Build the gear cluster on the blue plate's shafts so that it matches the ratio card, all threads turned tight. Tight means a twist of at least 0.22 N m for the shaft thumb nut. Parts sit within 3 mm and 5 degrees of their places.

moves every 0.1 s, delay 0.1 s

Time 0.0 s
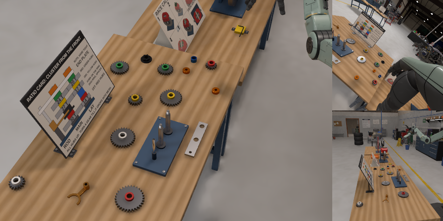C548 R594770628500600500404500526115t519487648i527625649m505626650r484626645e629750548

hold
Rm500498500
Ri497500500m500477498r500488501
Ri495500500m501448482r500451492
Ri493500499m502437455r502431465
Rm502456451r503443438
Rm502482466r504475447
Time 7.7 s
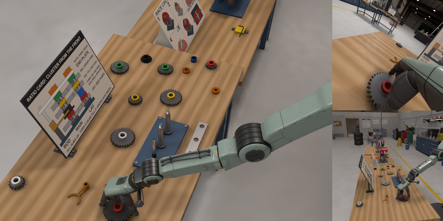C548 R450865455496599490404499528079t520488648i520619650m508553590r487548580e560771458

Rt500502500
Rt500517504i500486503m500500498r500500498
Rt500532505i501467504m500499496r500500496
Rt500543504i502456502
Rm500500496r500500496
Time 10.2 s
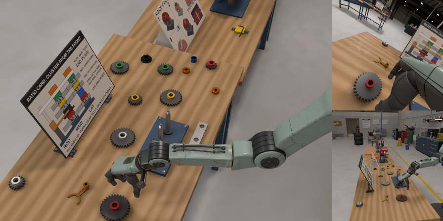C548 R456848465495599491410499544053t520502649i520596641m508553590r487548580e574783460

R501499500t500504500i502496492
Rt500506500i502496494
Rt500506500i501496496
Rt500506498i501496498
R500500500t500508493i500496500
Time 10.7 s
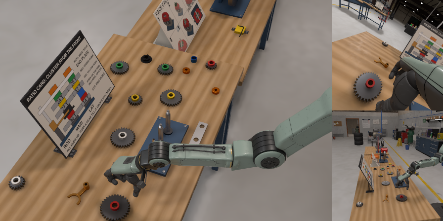C548 R456848465495599491410499544043t520508649i522588630m508553590r487548580e574783460

Rt500507490i500495500
Rt500506489i500495500
Rt501505491i501495500
Rt502505491i501495500
Rt502505493i501495500
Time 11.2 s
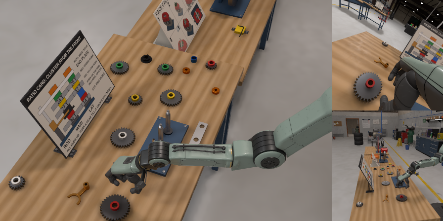C548 R456848465495599491410499544029t520519635i523582630m508553590r487548580e574783460

Rt501504496i500495500
Rt500504499i500495500
Rt500503500i500495500
Rt500505500i500495500
Rt500505500i500495500
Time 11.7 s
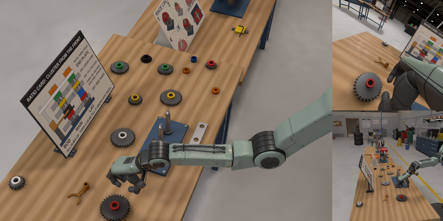C548 R456848465495599491410500544017t522527629i524573631m508553590r487548580e574783460

Rt500505500i500495500
Rt500505500i501495500
Rt500505500i501495500
Rt500505500i501495500
Rt500505500i500496500
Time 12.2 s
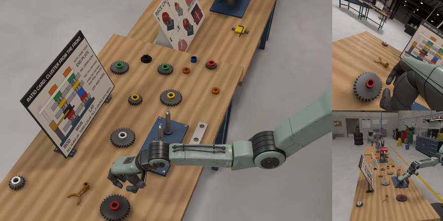C548 R456848465495599491410500544005t522535629i525565631m508553590r487548580e574783460

Rt500505500
Rt500506500
R500499500t500504499i499507499
R499493499t500499499i499510499
R498485498t500494500i498512500
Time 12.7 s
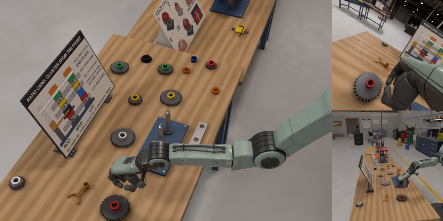C548 R456848465495599491410500544000t522543629i525567630m508553590r487548580e574783460

R496476496t500490500i499511500
R494468494t500489501i499511500
R492461492t500489501i499511500
R490458491500500499500t499489502i498511501
R491463492t498489506i497510507
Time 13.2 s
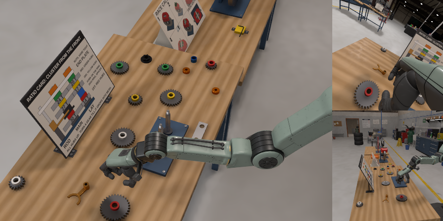C548 R453831462495599491410499544022t522528630i523585630m508553590r487548580e572782459

R493474494t497489511i497510511
R495487496t498490514i498510515
R497495497t500491512i500506511
Rt502492507i500508507
Rt502490503i500510502
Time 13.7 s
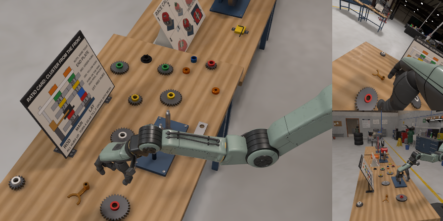C548 R450821459495599491410500544048t520510647i520601648m508553590r487548580e567778457

Rt502490501i500512501
Rt501488500i500511500
Rt498488500i500510500
Rt497489499i500509499
Rt498493499i500506499
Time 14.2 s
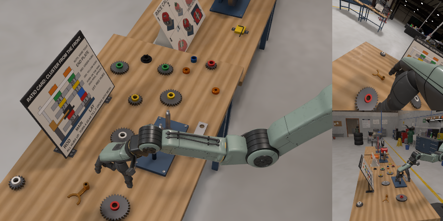C548 R450821459495599491410500544073t521494649i519619650m508553590r487548580e567778457

Rt500497499
R500502500
R500507500e500507500
R500514500e500516500
R500521500e500521500
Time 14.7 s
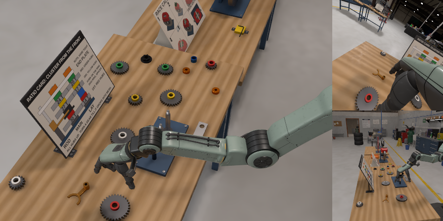C548 R450824459495599491410500544082t519487647i519625648m508553590r487548580e567779457

R500525500e501521500
R500525500e501520500
R500521500e500520500
R500518500e500520500
R500518500e500520500
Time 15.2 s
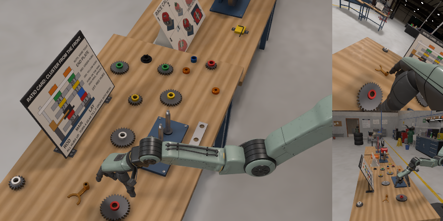C548 R450837459496599491410500544082t519487647i519625648m508553590r487548580e567790457

R500519500e500520500
R500520500e500520500
R500519500e500520500
R500519500e500520500
R500517500e500520500
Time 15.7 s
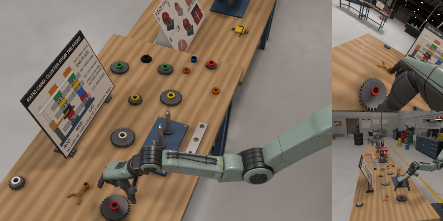C548 R450848459495599491410500544082t519487647i519625648m508553590r487548580e567802457

R500512500e499518500
hold
hold
hold
hold
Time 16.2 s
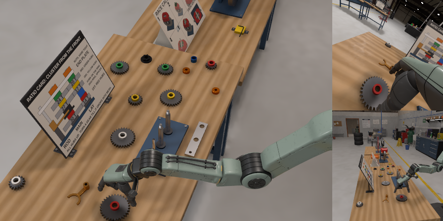C548 R450851459495599491410500544082t519487647i519625648m508553590r487548580e567808457

hold
hold
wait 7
R499504499
R498508498
R498511498
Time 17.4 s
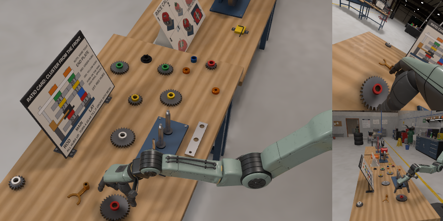C548 R450852459495599491410500544082t519487647i519625648m508553590r487548580e567808457

R497514497
R497518496
R496519495
R497517496
R498514497
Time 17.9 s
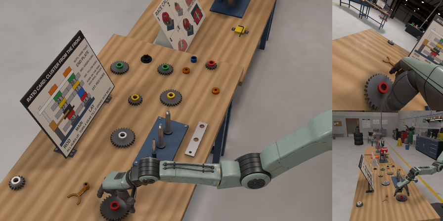C548 R449860457496599491410500544082t519487647i519625648m508553590r487548580e566807456

R498509498
R499504498
R500501499
hold
R500501500t500506502i500493502
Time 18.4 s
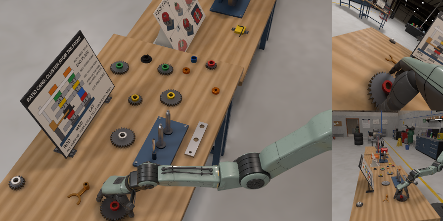C548 R448865456495599491410500544083t519487647i519625648m508553590r487548580e565807456

Rt500509501i500490501
Ri500491501
Rt500502501i500496501
Rt500516503i501484503m500499498r500500498
Rt501534504i502468503m500499496r500500496
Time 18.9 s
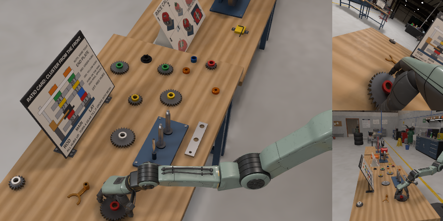C548 R447865456495599491410500544077t519490648i519618650m508553590r487548580e565807456

Rt501548502i503455500
Rm500500496r500500496
Rt501546501m500500496r500500497
Rm500500496r500500497
Ri503458499m500500496r500500497
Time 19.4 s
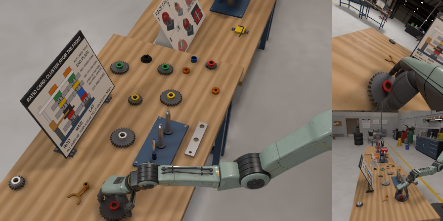C548 R447865456495599491410500545069t520495650i519614651m508552583r487548574e565807456

hold
R500501500m500500496r500501497
R500498500
R500493500
R500488500m500501498r500501498
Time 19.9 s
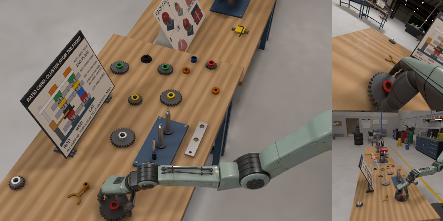C548 R448865456496599491410500544068t520496650i519614651m508552578r487549570e565807456

R500485501500501501500
R501483502
R503481505500502500500m500501499r499502499
R504480508500503500500
R508477514500505500500
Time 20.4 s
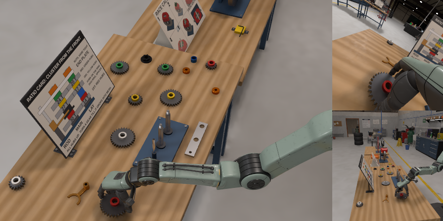C548 R448858458495599491412500547069t519496649i519614651m508554576r486551568e566807456

R513474520500507500500
R516471525500510500500
R518470529500512500500
R520469532500514500500
R522469535500516499500
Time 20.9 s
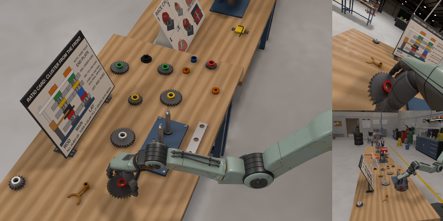C548 R456845470493599492421500562069t519496649i519614651m508554575r486552567e570810459

R524469537500518499500
R525469539500520499500
R525470541501521499500
R525471541501520499500
R526474541500519499500
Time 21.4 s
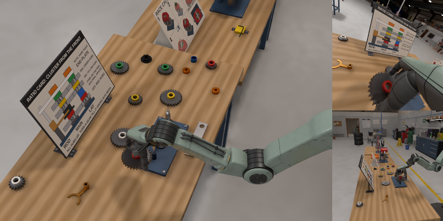C548 R469830492491599494449500586069t519496649i519614651m508554575r486552567e571811464

R527476543500519500500
R527479545501517500500
R527483545501515499500
R526491542500513499500
R523499537500510499500
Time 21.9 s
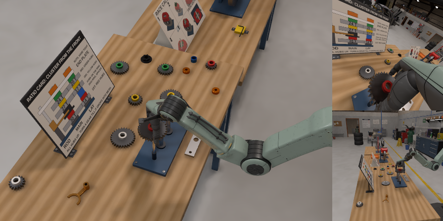C548 R483821516489599497478500598069t519496649i519614651m508554575r486552567e571810472

R516504526
R508505514501501500500
R504505506
R503503503
R502500501
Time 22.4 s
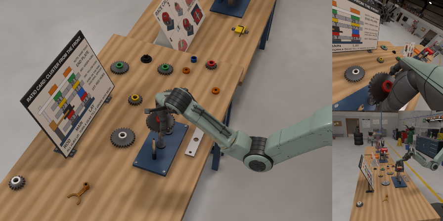C548 R489825526490599498485500599069t519496649i519614651m508554575r486552567e575812476

hold
hold
hold
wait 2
R501495500
hold
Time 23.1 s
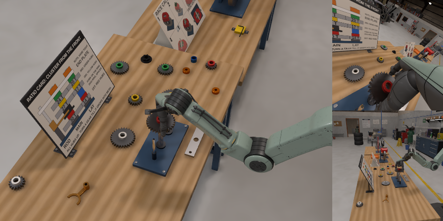C548 R489825526490599498485500599069t519496649i519614651m508554575r486552567e575813476

hold
R501496499
hold
R501497500
R501500500500501501500
R501504500
R501508499500500501500
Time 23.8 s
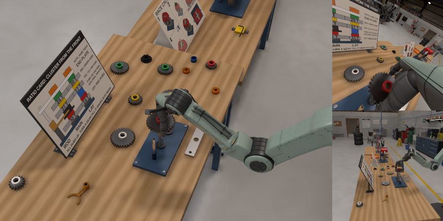C548 R489826526489599498485500599069t519496649i519614651m508554575r486552567e575813476

R501510499
R501511500
R501512500500500501500
R503515500499500506500
R504519500498500511500
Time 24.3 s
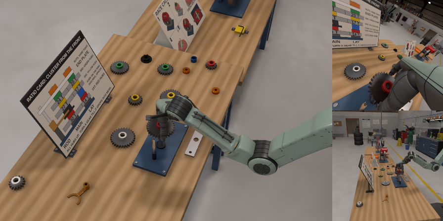C548 R489834526487599498485500599069t519496649i519614651m508554575r486552567e579815475

R504524500499500511500
R504530500499500509500
R504535500498500508500
R504534500499501507500
R503528499
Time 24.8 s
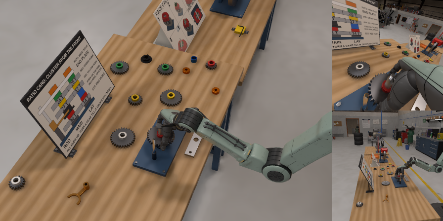C548 R489849526469595495485500599070t519495649i519614651m508554575r486552567e592823473

R503520499499500502500
R502514499499500502500
R502510500
R502507499
R502505499
